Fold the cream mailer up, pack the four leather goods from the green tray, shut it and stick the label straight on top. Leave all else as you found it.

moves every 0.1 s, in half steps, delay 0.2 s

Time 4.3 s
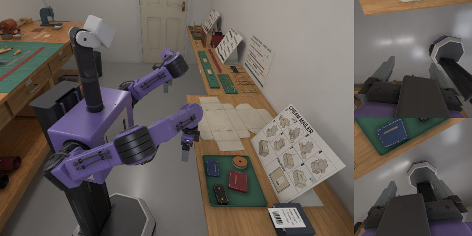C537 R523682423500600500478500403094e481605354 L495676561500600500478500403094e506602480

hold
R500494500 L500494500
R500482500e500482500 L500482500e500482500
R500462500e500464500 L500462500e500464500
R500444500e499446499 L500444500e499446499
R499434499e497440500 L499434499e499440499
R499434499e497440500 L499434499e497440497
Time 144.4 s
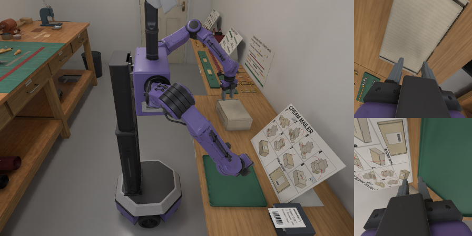C537 R594690414566556550441580488027e507593390 L592683550510599501411509456050e531591601

R502502410518538470500e492538481
R500502409516536470500e496542481 L502500502
R499504403514536467500e500548482
R497502399510536465500e502550482
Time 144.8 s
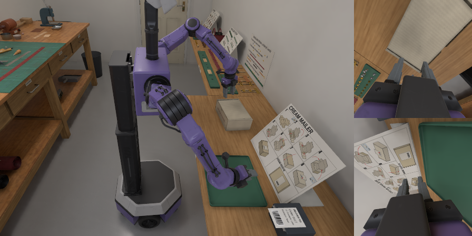C537 R595691400582540540453588509027e506598387 L595680555514599501417512446050e529589603

R496504393504534462500e502558482
R495504389496532461500e504560484
R493506382484524462500e508566487
R491506382474516465500e505568489
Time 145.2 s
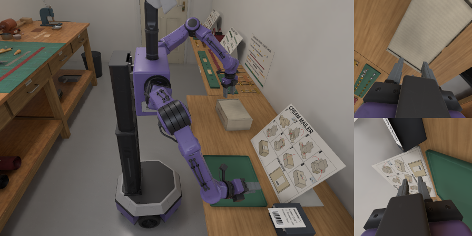C537 R595691384595521525473594523027e506605385 L595680555514599501417512446050e529589603

R493506388465506470500e493574487
R491506402462498478500
R494504433472496485500
R494502463483498492500
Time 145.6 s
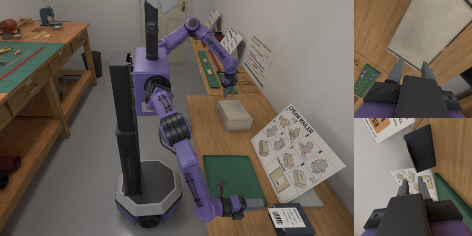C537 R594692368599506514492598516027e507616383 L595681555514599501417512446050e529589603

hold
hold
hold
hold
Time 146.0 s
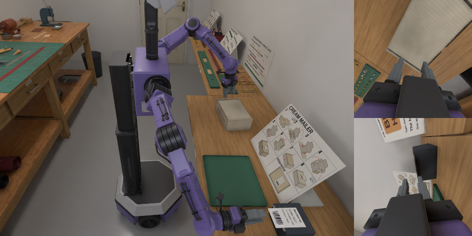C537 R593693357599499515501600501027e504623381 L595680555514599502417512446050e529589603

R498464500
R494428501
R492394499e545384531
R488384501e542382539
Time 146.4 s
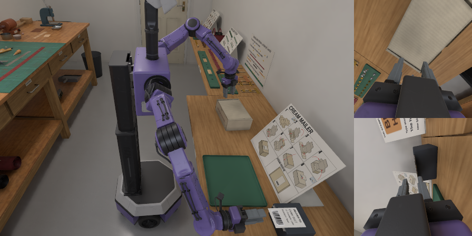C537 R593693357599499515501600500027e504623381 L595681555514599501417512446050e529589603

R488380499e541388547
R490386499e529400548
R492416497
hold
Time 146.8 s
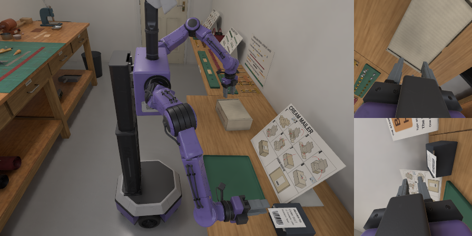C537 R591675357599500515500600500027e511604387 L595681555514599501417512446050e529589603

R498482500
hold
R500500500500500500500
hold
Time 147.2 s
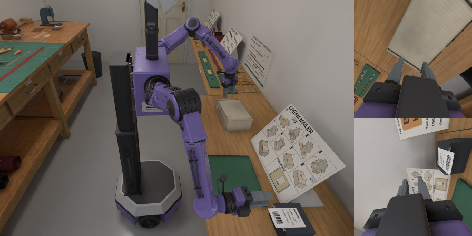C537 R590664357599500515500600500027e513596391 L595681555514599501417512446050e529589603

R500498502
R504498504500498500500
R507496511502494502500
R512492519504490504500
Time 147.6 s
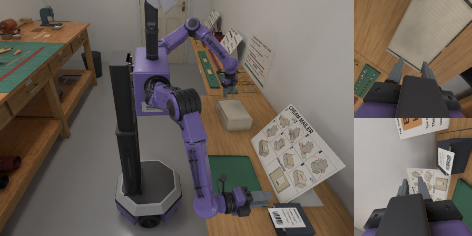C537 R590664357599500515500600500027e513596391 L595681555514599501417512446050e529589603

R519490530503486508500
R523486541505482511500
R525488547504478515500e507482513
R524490553504474517500e505480513
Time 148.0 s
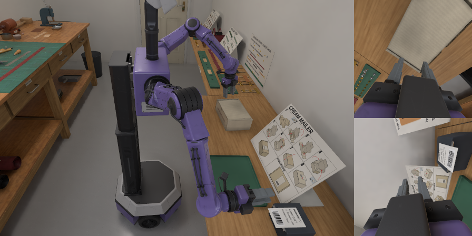C537 R592663360598502520498600502027e514595392 L595681555514599502417512446050e529589603

R520496555502472520500e503480512
R514504554499472526500e506480515
R504514549494472532500e506480517
R491526543488472535500e504480515
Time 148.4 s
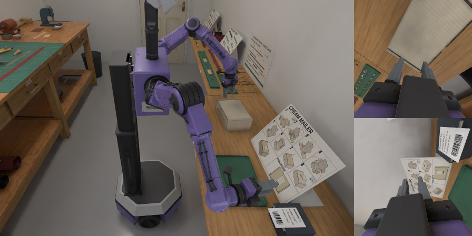C537 R596662369594510533488599503027e515592394 L595680555514599502417512446050e529589603

R480538534484474538500e501482512
R467548520477474542500e499484510
R457556509473476543500e499488508
R448560496469476545500e497486510
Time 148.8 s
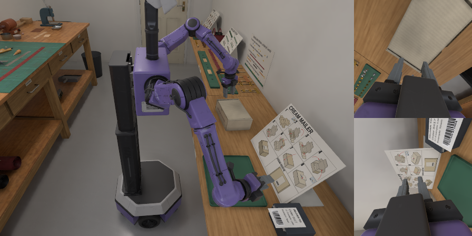C537 R595666375584530545469595494027e516588397 L595681555514599501417512446050e529589603

R439562485463476546500e497486510
R433560472458476548500e497486510
R426556457452476549500e497484510
R422548441448478548500e497482512
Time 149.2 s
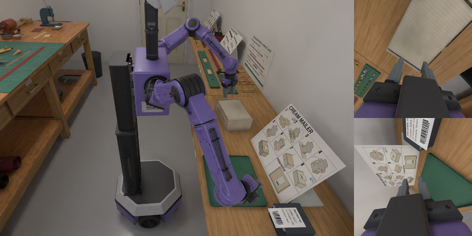C537 R587676375567557548450582473027e515586398 L595681555514599501417512446050e529589603

R420540424442478548500e497482512
R420530408436478545500e497482512
R430518393431482542500e494482513
R455508382426492532500e496482514
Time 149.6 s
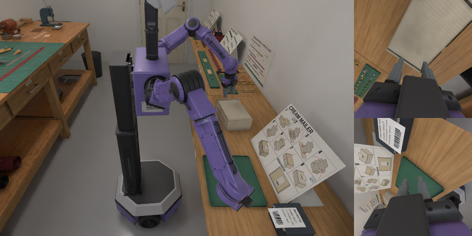C537 R574684365543584534436555446027e515584399 L595681555514599501417512446050e529589603

R498504393430510512500e497486512
R542500418441528489500e501490508
R573498446451542470500e501492506
R585490463459548457500e501494506
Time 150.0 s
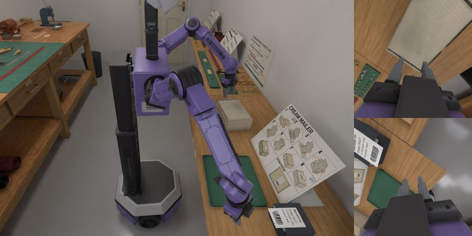C537 R568686348528596500432520430027e514582401 L595681555514599501417512446050e529589603

R583482475463552452500e502496504
R575472480468552448500
R566460485470552446500
R555452490472552442500
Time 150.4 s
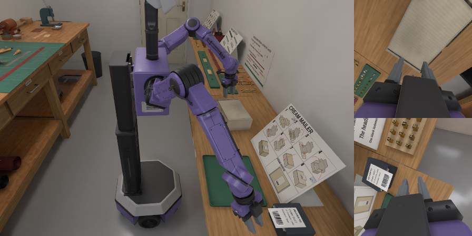C537 R581685341544585470420522444027e514581402 L595681555514599502417512446050e529589603

R543448495475552441500e500500500
R532450498481554433500e504506496
R526462501493550425500e515514496
R524480505507540418500e521524490
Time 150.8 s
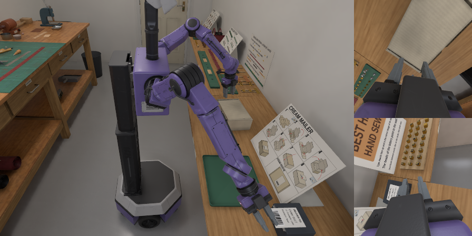C537 R590677339555563444416540463027e514580402 L595681555514599502417512446050e529589603

R523496509519526418500e523530489
R523502513525512418500e524534487
R522496517527500421500e520534486
R524480519525488422500e514530485
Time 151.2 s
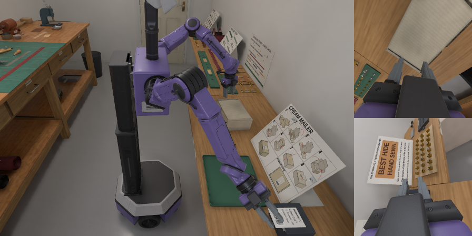C537 R593673340561541433431570480027e517583401 L595681555514599501417512446050e529589603

R522462523521476426500e508526485
R517448526516468431500e502520486
R510442533515462437500e499516488
R505444543517458444500e497514488
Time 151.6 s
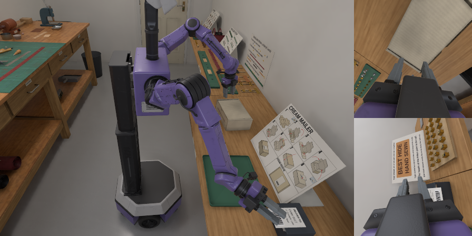C537 R598670343579517441472596491027e519588399 L595681555514599501417512446050e529589603

R499450548520454448500e495514487
R494456554523452454500e495514487
R488464553527452461500e495514489
R484472553526452469500e495514489
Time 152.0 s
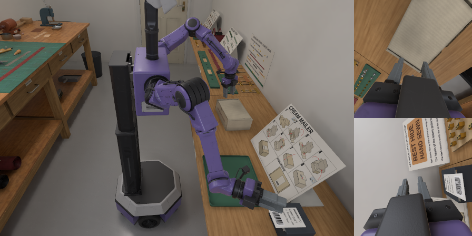C537 R598662349592495461505600499027e519590397 L595681555514599501417512446050e529589603

R481482546525454477500e495514489
R480490538518458486500e493514487
R481502528509462495500e493516487
R482514516497466506500e491516487
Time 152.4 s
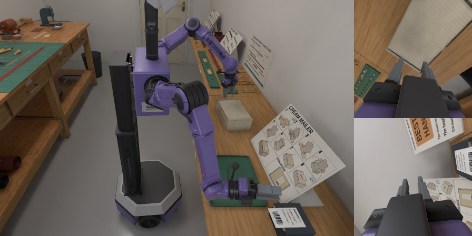C537 R596657358597483484520597517027e518592396 L595681555514599501417512446050e529589603

R481528504486470513500e491518487
R483534494476476517500e491518487
R483540486469480521500e493518487
R486538484470484519500e493514489
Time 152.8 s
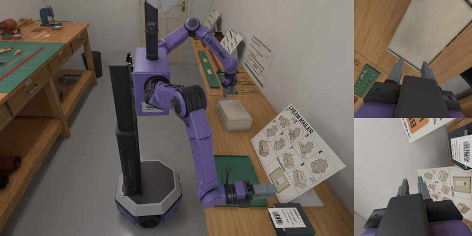C537 R593659360599485503514597519027e517594394 L595681555514599501417512446050e529589603

R488532484474488517500e495512491
R489524487481492512500e497508494
R493514491487496509500e498504498
hold
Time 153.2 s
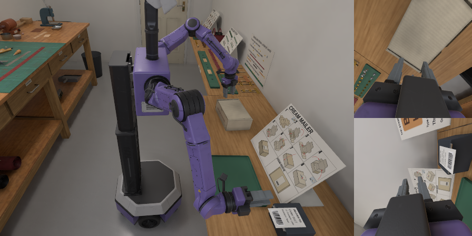C537 R591665358599497513503600504027e516597392 L595681555514599501417512446050e529589603

hold
R500500500
hold
hold
hold
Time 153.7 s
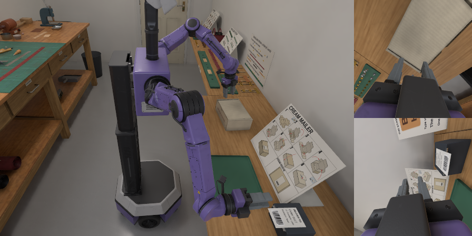C537 R590667357599500514500600500027e516597392 L595681555514599501417512446050e529589603

hold
hold
R498500500
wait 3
R502532500
R506566501
R510596501
R510606499
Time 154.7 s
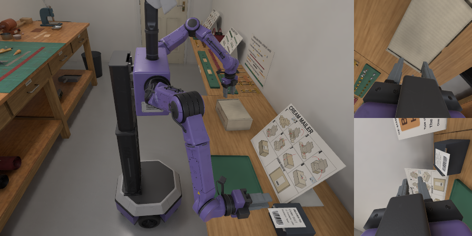C537 R590669357599500515500600500027e516598391 L595681555514599501417512446050e529589603

R510608499e460606459
R508602499
R504574498
hold
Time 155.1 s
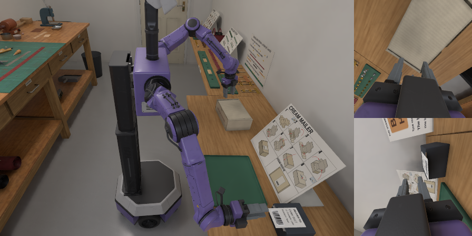C537 R592686357599499515500600500027e513612385 L595681555514599501417512446050e529589603

hold
hold
hold
hold
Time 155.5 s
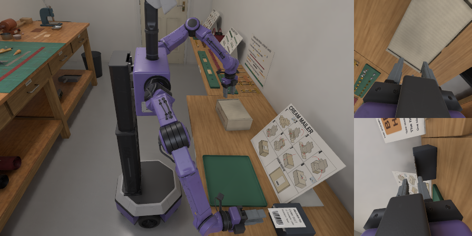C537 R593693357599500514500600500027e507622382 L595680555514599502417512446050e529589603

R524512503
R548520505
R566520504
R569512498
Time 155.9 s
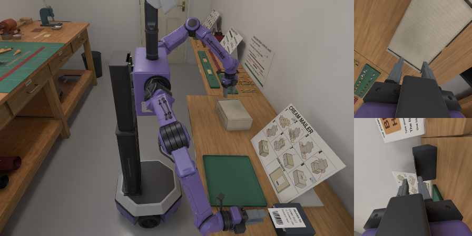C537 R594694357599500515500600500027e507623382 L595681555514599501417512446050e529589603

R551504494
hold
R512500499
hold
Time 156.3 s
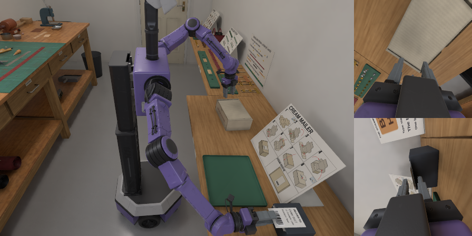C537 R604696358599499515501600500027e497638381 L595681555514599501417512446050e529589603

hold
R500500500500500500473
hold
R500500500
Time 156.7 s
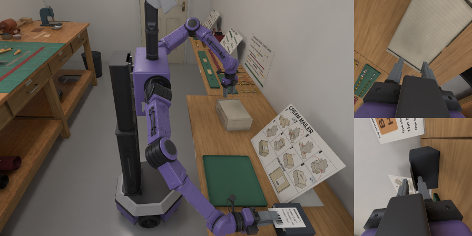C537 R605696358599500514500600500027e496640381 L595681555514599501417512446050e529589603

hold
R500496500
R498480498
R500464500
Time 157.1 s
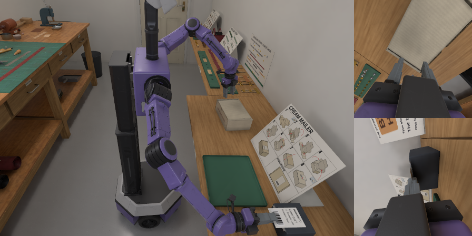C537 R605696357599500514500600500000e496640381 L595681555514599501417512446050e529589603

R500466500
hold
hold
hold
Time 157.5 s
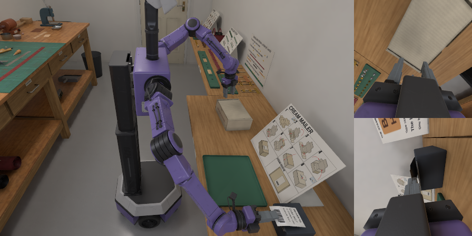C537 R605691357599500515500600500000e500632381 L595681555514599501417512446050e529589603

hold
hold
R492476513e549440514 L502500502500494500500
R482452520e574394525 L506500503498488498500
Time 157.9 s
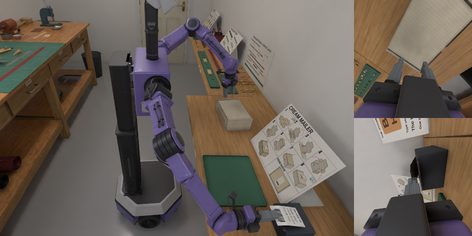C537 R605691357599500514500600500000e502630381 L595681555514599502417512446050e529589603

R475430527e577370533 L508500503498484498497
R476438554498500502500e548384534 L512500503496482498500
R478454588498500502500 L512498503496478498500
R482474619 L512496501494476497500
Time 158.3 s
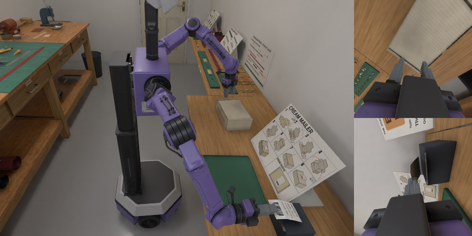C537 R603684361599500515500600500000e511618384 L596681555514599502420513441047e529589602

R486484635500498504500 L514498502494476495500
R492488642 L516498504494476495500
R493488646500496504500e523450531 L516500504494476497496
R491492646500496504500e521464527 L514498504496474498500
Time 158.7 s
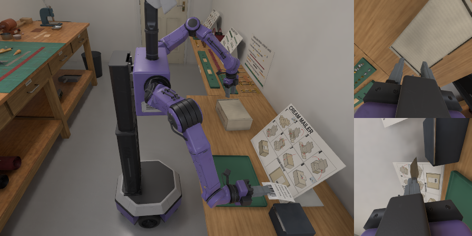C537 R600680376599502515498600500000e515604388 L597680555515599501427512432047e530588601

R491494646 L514498504496474498500
R494496644500498504500 L514498504496474496500
R496494644500498504500 L514498502494476495497
R498494643500496504500 L514498502494476497500
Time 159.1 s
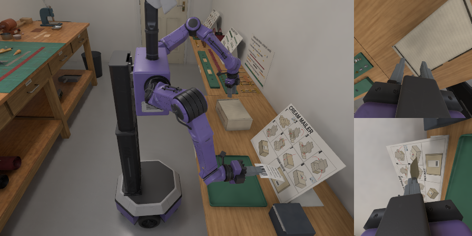C537 R599679399599504516496600499000e518597392 L600680556517599501438511423043e530588599

R498494645500496504500 L514500504494476497500
R498496643500496504500 L514500504496476498500
R498496643499496506500e508540487 L514500504496474498497
R496496642e514552485 L514498502496474496500
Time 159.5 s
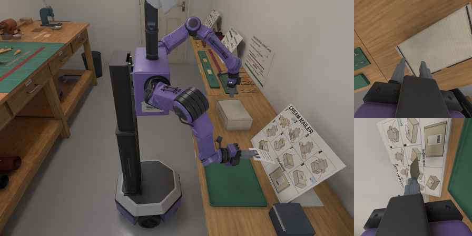C537 R599678425598506517494600499000e519597393 L602680556519598501451510414040e530587598

R496496642499496506500e529558495 L514498504494476497500
R496496642e553554512 L514498504494476497500
R498496643500496504500e578538537 L516498504494476497497
R498496643500496504500e599526568 L516500504496474498500
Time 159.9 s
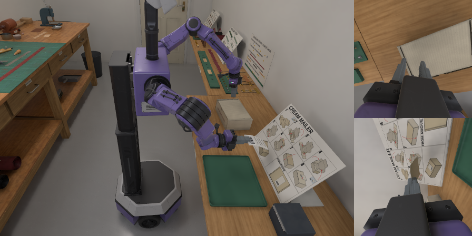C537 R598677447598509518491600498000e521604391 L604680557520598501463509407037e531586596

R498496643502496504500 L516498504496474496500
R496498644501496506500 L514500504496476496500
R493498646 L514498504494476495497
R493498646499498506500 L514498504494476497500
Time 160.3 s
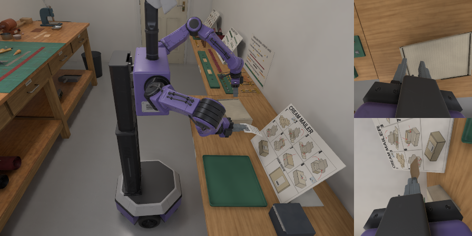C537 R598676470598511519489599498000e535609400 L607680557522598502477507403034e531586594

R493498646500498504500 L514498504494474497500
R494502644500498504500 L514498504496474498500
R492506642500496504500 L514498504496476498497
R490510642502496504500 L514498502496476498500e503502492
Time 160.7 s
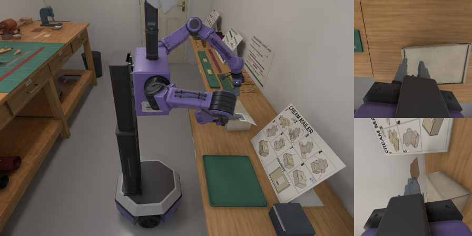C537 R597676493597513520487599498000e550611419 L609680558523597502491504401031e531586592

R488514642501496506500 L514498504494476495500
R488516642 L514500504494476495500
R489518634500498504500 L514498504494476495500
R491512598 L510498501496482498500
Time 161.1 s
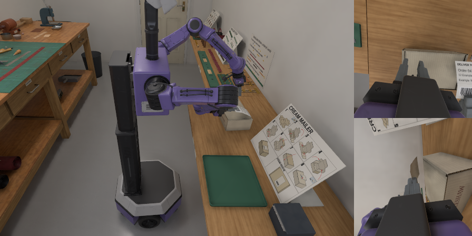C537 R596678516596516521485599498000e558615439 L611679558525597503504502400028e532586591

R494506554500498502500
hold
R500500502
hold
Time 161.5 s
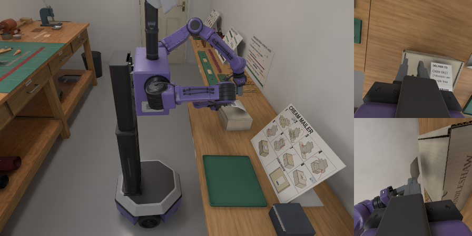C537 R595680531596517522483599497000e560619454 L613679559526597503514499401028e532586589

hold
hold
hold
L498500500
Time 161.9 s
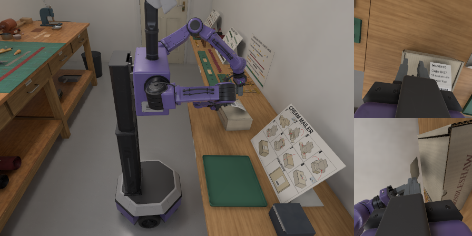C537 R595680531596517522483599497000e560620454 L613679559526597503514500401028e532586589

hold
hold
hold
R498514500e502512498 L506506464
R496528500e501522506 L510512427e522518450
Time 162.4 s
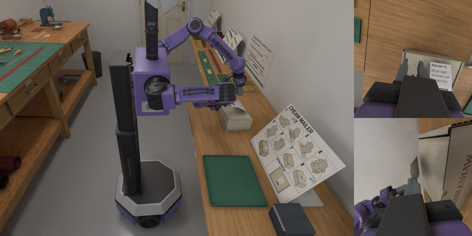C537 R595680531596517523483599497000e560620454 L613679559526597503514500401028e532586589

R494540497e501528512 L516520393e528530429
R494546495e500530514 L517526385e529540423
R490542497 L514544395
R486540498 L508560412
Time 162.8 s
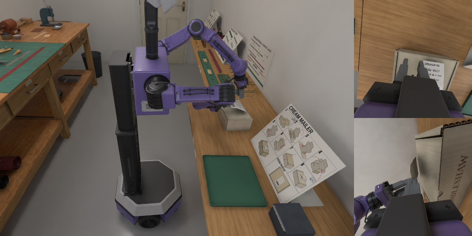C537 R594683531596517522483599497000e560622455 L614681550526597503514500401028e535588583

R488528501 L503562442
L501550470
L501534490
R498502500 L500524498
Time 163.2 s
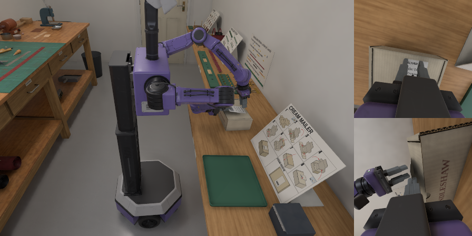C537 R593689530596517523483599497000e560626457 L616687536525597503514500401028e539595572

L500514500
hold
L500510500
hold
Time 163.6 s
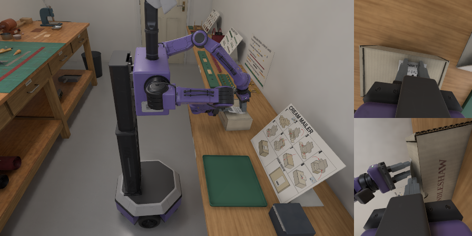C537 R592690530596517523483599497000e560626457 L616693534526597503514500401028e540597570

hold
R500498500500502500510
R496494498500500500500
R472490481500496500500
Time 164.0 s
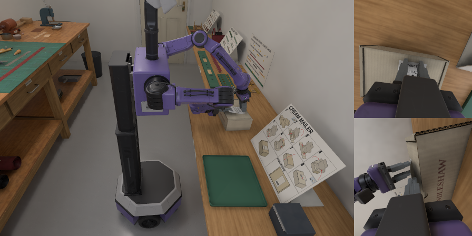C537 R592690530596517523483599497000e560627457 L616693534526597503514500401028e540597570

R452486462502486500500 L498508500
R455482436504476500500 L490498499
R474478414506468501505 L478488497
R499474399506466501500 L460490493
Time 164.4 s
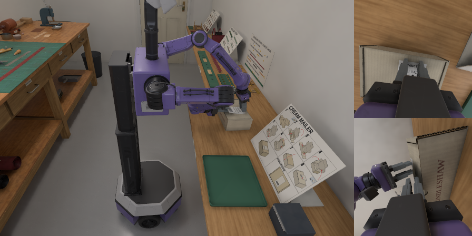C537 R589689528595517525483599497010e560624456 L616693534526596503514500401028e540598570

R514472393506466501500 L453494493
R526472392506470501500 L458508495
R536472393506474503503 L476518497
R545472392504478502500
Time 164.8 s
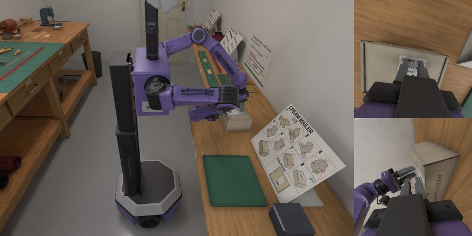C537 R586686516590517539483599497015e558616436 L613692533526597503514500401028e538593570

R549472393504480502500 L498508500
R550474393504480500500 L490498499
R548476399504482500526 L480488498e491484509
R535482425 L464488496
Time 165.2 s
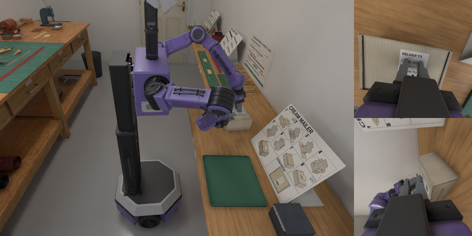C537 R593680497583516554483599497018e547606415 L608693533526596503514500401028e537592569

R517490458500494502525 L454494495
L462508496
R502500498498500500524 L476520499
R502500500500500500500
